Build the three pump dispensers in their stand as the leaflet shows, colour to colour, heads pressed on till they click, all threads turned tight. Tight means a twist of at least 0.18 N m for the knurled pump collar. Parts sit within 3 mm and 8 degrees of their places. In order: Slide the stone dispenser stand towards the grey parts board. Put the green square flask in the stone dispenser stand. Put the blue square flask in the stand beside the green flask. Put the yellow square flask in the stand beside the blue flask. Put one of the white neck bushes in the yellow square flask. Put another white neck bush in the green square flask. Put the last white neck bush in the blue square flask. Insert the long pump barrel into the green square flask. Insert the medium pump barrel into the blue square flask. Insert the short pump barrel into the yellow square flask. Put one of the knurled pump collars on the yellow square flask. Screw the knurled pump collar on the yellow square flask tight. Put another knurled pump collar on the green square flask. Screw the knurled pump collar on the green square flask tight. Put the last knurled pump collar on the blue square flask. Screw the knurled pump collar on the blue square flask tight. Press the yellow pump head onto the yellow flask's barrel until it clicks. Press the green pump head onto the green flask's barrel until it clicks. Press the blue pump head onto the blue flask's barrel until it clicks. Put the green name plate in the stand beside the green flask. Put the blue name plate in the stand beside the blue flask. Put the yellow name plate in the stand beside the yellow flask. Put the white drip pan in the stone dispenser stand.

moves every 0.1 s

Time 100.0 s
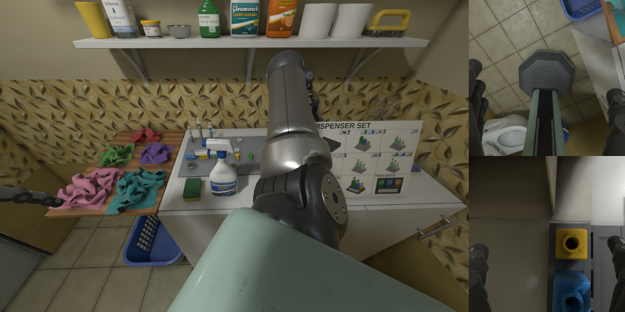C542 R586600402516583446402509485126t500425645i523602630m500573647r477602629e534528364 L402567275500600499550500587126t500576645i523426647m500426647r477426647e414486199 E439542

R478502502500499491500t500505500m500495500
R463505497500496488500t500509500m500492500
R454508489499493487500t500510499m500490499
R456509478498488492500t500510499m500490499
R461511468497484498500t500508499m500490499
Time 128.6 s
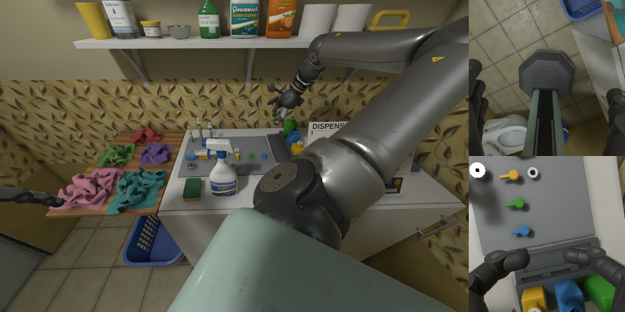C542 R542587406460591510504490599031t500474629i523602629m500523630r477602629e589511322 L402568275500600499550501587126t500576645i523426647m500426647r477426647e414486199 E439542

R460499482497482500500
R461504487497482501500
R461510491497482501500
R461518496498483502500
R461527501498484502500
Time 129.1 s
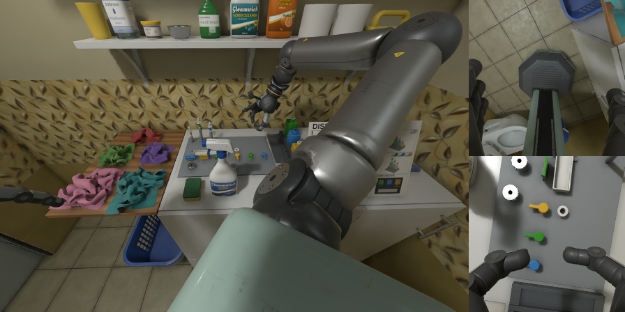C542 R520593401458591492471495596031t500474629i523602629m500523630r477602629e581510333 L402568275500600499550501587126t500576645i523426647m500426647r477426647e414486199 E439542

R465533506498485502500
R468538509499487503500
R471540510499489503500
R473541510499490503500e473527531
R482536507500493502500
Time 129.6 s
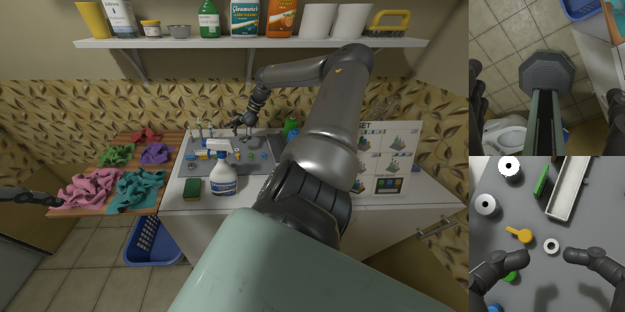C542 R504615406458588479450497587031t500474629i523602629m500523630r477602629e567523351 L402567275500600499550501587126t500576645i523426647m500426647r477426647e414486199 E439542

R492529502
R498517500501499500500
hold
R500499498
hold
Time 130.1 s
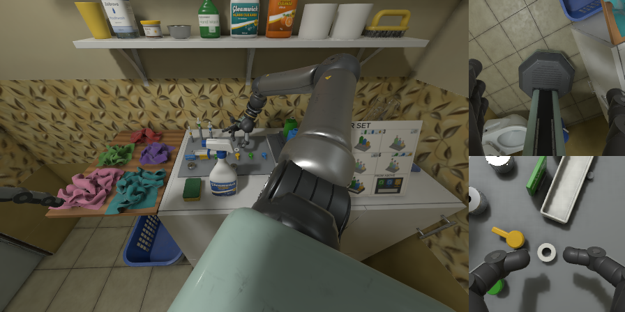C542 R502622407458588479448496586031t500474629i523602629m500523630r477602629e564528355 L402567275500600499550500587126t500576645i523426647m500426647r477426647e414486199 E439542

hold
hold
hold
R500498499
hold
hold
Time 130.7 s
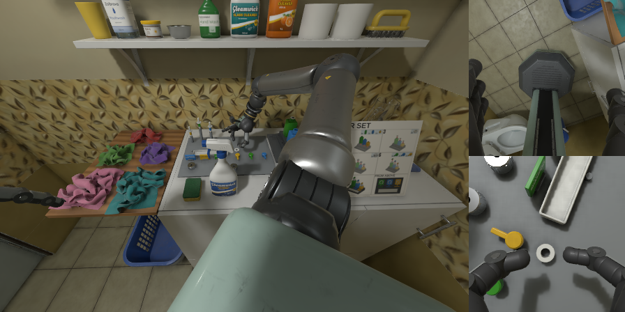C542 R502622407458588479448496586031t500474629i523602629m500523630r477602629e564528355 L402567275500600499550500587126t500576645i523426647m500426647r477426647e414486199 E439542

R501500498
R502507499500500501500
R502514500
R502517500
R501516500
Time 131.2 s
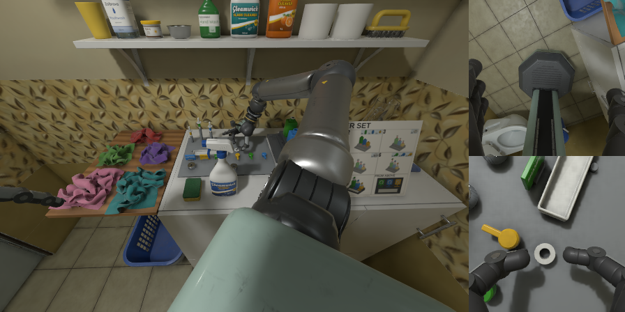C542 R503628408457588478448496586031t500474629i523602629m500523630r477602629e564532356 L402567275500600499550500587126t500576645i523426647m500426647r477426647e414486199 E439542

R501514499
R501512498
R501506498
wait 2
Rt500502500m500498500
Rt500505500m500495500
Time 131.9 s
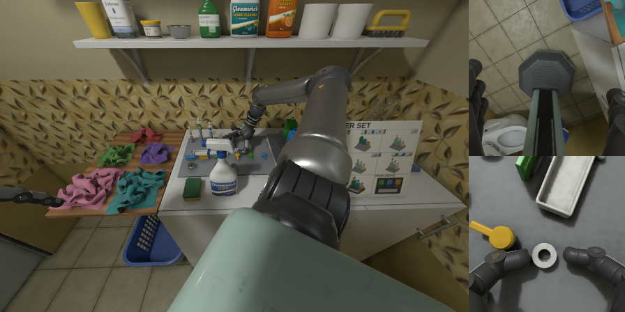C542 R503633408457588479448496586031t500475629i523602629m500523630r477602629e563535357 L402567275500600499550500587126t500576645i523426647m500426647r477426647e414486199 E439542

hold
Rt500504500m500495500
Rt500503500m500495500
Rt500503500m500495500
Rt500503499m500495500
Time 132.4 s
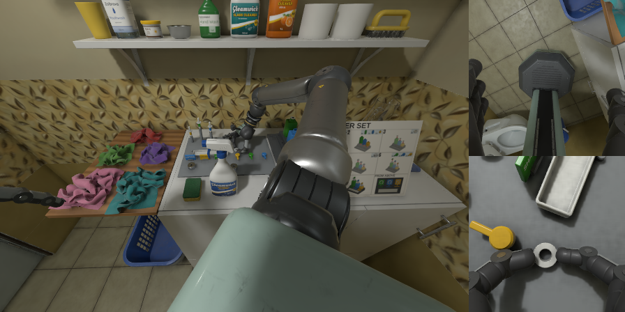C542 R503633408457588479448496586018t500480630i523602629m500516631r477602629e563535357 L402567275500600499550500587126t500576645i523426647m500426647r477426647e414486199 E439542

Rt500501499m500498500
Rm500497498
Rt500503498i500497503m500494496r500497503
R501497498t500504498i500493506m500493496r500493506
R501487498t500505497i500492506m500492496r500492506
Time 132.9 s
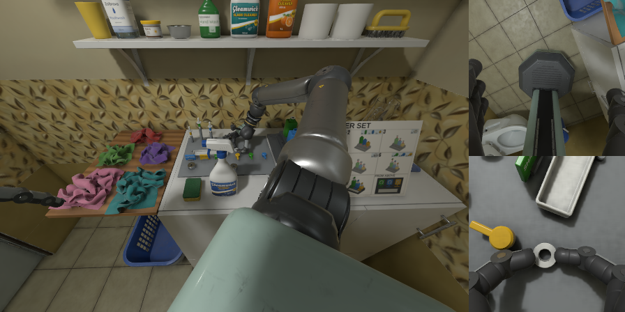C542 R503632408457588479448496586018t500480630i523600632m500515630r477600632e564535357 L402567275500600499550500587126t500576645i523426647m500426647r477426647e414486199 E439542

R504477497500498500500t500506497i500493506r500493506
R516476493499493500500i500494505r500494505
R528481487498487499500i500493504r500493504
R535484484498483498500
R538485484498482497500i500498501r500498501e484472497
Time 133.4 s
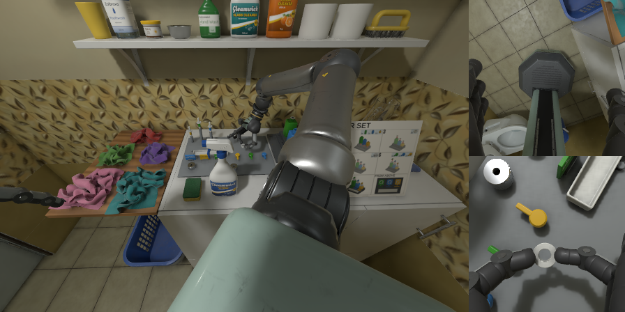C542 R513622404463588470434498575018t500480630i523586642m500515630r477586642e562524355 L402567275500600499550500587126t500576645i523426647m500426647r477426647e414486199 E439542

R539486486498481497500e479472498
R539486489498481498500
R539486494498481497500
R539485498499481497500
R539484502499481497500
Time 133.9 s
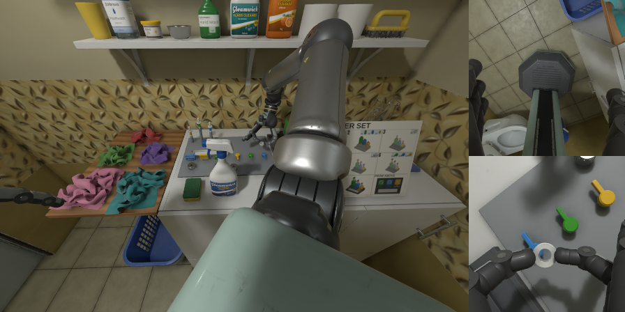C542 R535615399481588457412504547018t500480630i523584643m500515630r477584643e550512354 L402568275500600499550500587126t500576645i523426647m500426647r477426647e414486199 E439542

R539484506499482497500
R539484510499481496500
R537484513499481496500
R534485517499482497500
R533485521500482497500
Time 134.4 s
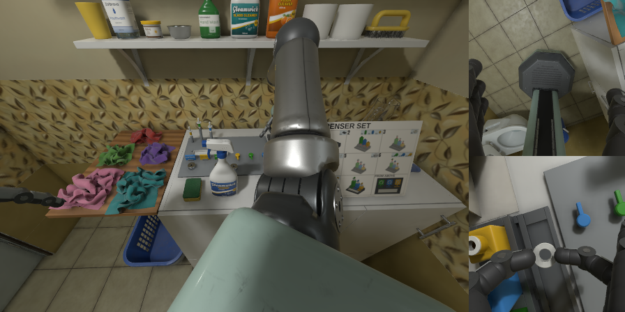C542 R556606406502588452401510514018t500480630i523584643m500515630r477584643e534513359 L402568275500600499550500587126t500576645i523426647m500426647r477426647e414486199 E439542

R531486524501481496500
R528486527501481496500
R526487529501482497500
R525488528501483497500
R521496514501487498500
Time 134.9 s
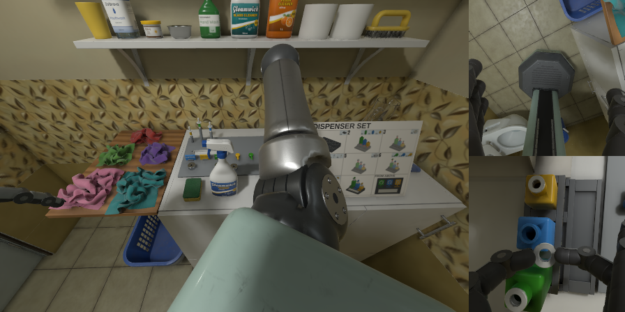C542 R571599422523587457403515479018t500480630i523584643m500515630r477584643e530526364 L402568275500600499550500587126t500576645i523426647m500426647r477426647e414486199 E439542

R514504500501492499500
R507504495
R502500496500499499500
hold
hold
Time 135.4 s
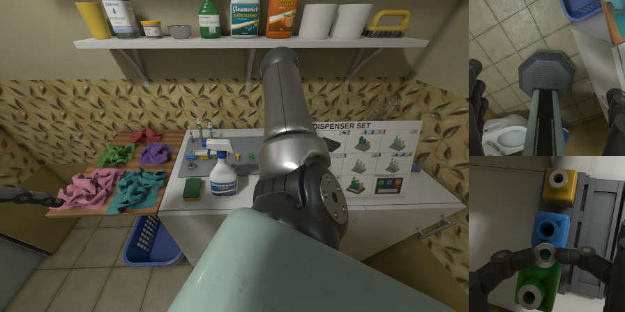C542 R575601422528587459405517472018t500480630i523584643m500515630r477584643e530526364 L402568275500600499550500587126t500576645i523426647m500426647r477426647e414486199 E439542

hold
hold
hold
R500499497
hold
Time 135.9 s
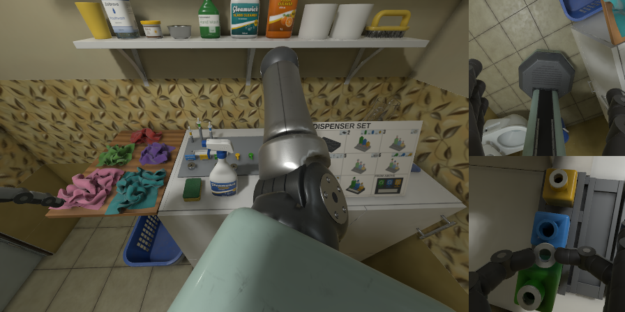C542 R575601422528587459405517472018t500480630i523584643m500515630r477584643e530526364 L402568275500600499550500587126t500576645i523426647m500426647r477426647e414486199 E439542

hold
R501499499
hold
R501499497
R501500494
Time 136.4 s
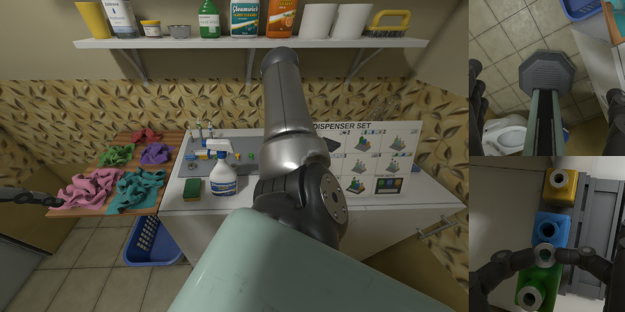C542 R575601422528587459405517472018t500480630i523584643m500515630r477584643e530526364 L402568275500600499550500587126t500576645i523426647m500426647r477426647e414486199 E439542

R502500493
R502500493
R502501493
R502501494
R502501494
